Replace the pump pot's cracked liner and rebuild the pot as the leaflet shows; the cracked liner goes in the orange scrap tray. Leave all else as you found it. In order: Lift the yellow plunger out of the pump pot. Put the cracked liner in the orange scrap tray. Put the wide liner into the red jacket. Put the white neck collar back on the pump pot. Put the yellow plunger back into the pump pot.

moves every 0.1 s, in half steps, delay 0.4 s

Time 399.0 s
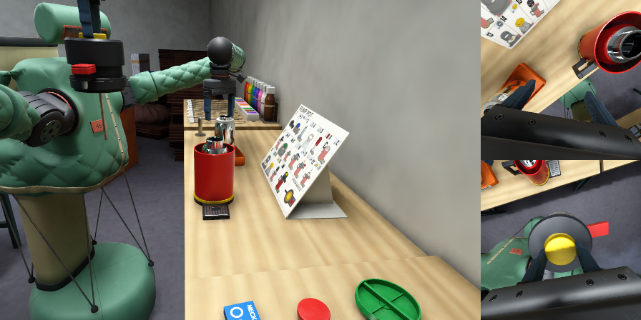C521 R417492439500600500514500401054e363493341 L488553512500600500429500429096e488513640

L502502603501506499500e446530588
L502502606501508499500e440530585
L502500600500508500500e439530578
L501500582e449524560
L500500558501504501500
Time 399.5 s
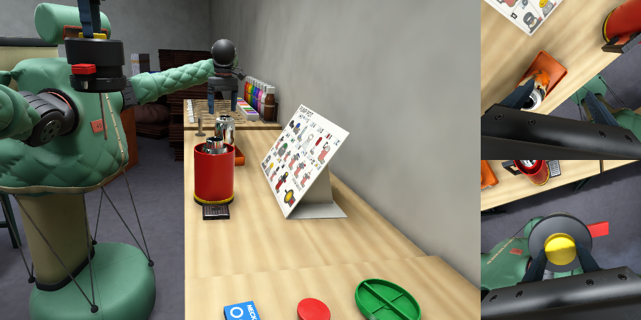C521 R417492439500600500514500401054e363493341 L489554540500600500425500434099e474520666

L499500531
hold
L499498501
hold
hold
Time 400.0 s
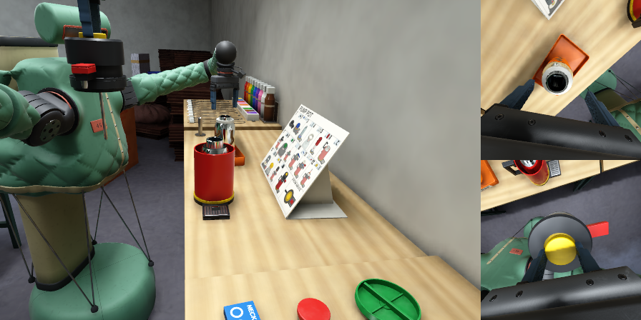C521 R417492439500600500514500401054e363493341 L490555561500600500421500438099e461525681

L500518500500500500497
L500542500500500500495
L501552501
L501546501499500499493
L500536500e501514501
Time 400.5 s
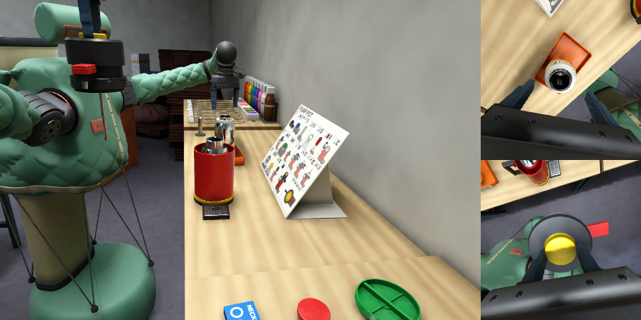C521 R417492439500600500514500401054e363493341 L490555562500600500421500438099e461526682

L497526500
L497512500
hold
L499498501
L499498501500500500486
